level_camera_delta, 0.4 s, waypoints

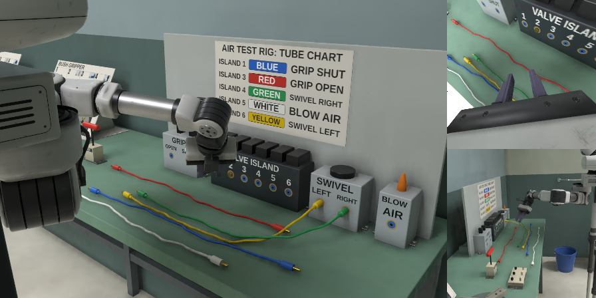R -36 398 987, -6 77 63, 100 1 9, 32. Base. Camera 521, 0 33 95, 100 1 0

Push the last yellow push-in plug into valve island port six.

R366500555499457500500 B500500500
